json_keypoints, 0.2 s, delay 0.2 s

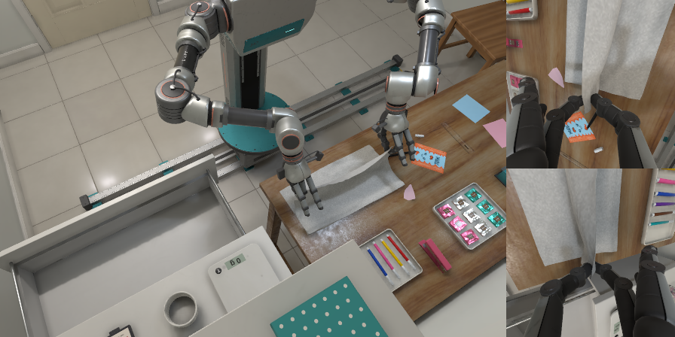R 713 -249 843, 40 0 -92, 92 1 40, 0, tips 0 -5 143, 23 83 143, 0 6 149, -23 78 145. L 717 114 843, 39 -9 -91, -92 -5 -39, 0, tips 0 8 146, 23 -87 141, 0 -7 148, -23 -78 145. Base. Camera 1056 -612 1857, -43 24 -87, 48 88 1
{"right": {"points": [665.6, -249.5, 953.1, 704.0, -249.2, 838.9, 722.3, -249.0, 846.9], "thumb": [0.0, -5.2, 142.8], "index": [23.0, 83.3, 143.5], "middle": [0.0, 6.1, 149.0], "ring": [-23.0, 78.1, 145.3]}, "left": {"points": [669.3, 125.5, 952.5, 707.4, 113.7, 838.9, 725.8, 114.8, 846.7], "thumb": [0.0, 8.1, 145.9], "index": [23.0, -86.9, 141.4], "middle": [0.0, -7.1, 147.6], "ring": [-23.0, -77.9, 145.3]}, "base": [0.0, 0.0, 0.000]}

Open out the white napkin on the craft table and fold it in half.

{"right": {"points": [637.7, -250.1, 920.3, 671.4, -250.3, 804.7, 690.1, -250.1, 811.9], "thumb": [0.0, 26.5, 120.2], "index": [23.0, 88.2, 139.9], "middle": [0.0, -46.7, 99.4], "ring": [-23.0, 78.4, 145.2]}, "left": {"points": [639.3, 125.0, 920.1, 673.9, 113.5, 805.3, 692.5, 114.6, 812.6], "thumb": [0.0, -29.9, 117.4], "index": [23.0, -89.6, 140.2], "middle": [0.0, 44.5, 100.0], "ring": [-23.0, -77.6, 145.4]}}
